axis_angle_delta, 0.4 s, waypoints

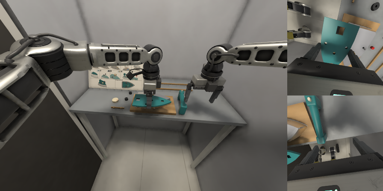R 499 -226 113, 0 0 -100, 3 -100 0, 110. L 485 10 109, -1 0 -100, 100 -1 -1, 86. Base. Camera 126 7 412, 79 7 -61, 9 -100 0

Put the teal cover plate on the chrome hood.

right position: 0.0 0.0 0.0; rotation: 0.41 0.06 0.91 0.3
left position: 0.0 0.0 -0.8; rotation: -0.95 -0.30 -0.12 0.1; gripper: 7.6
base: 0.0 0.0 0.0
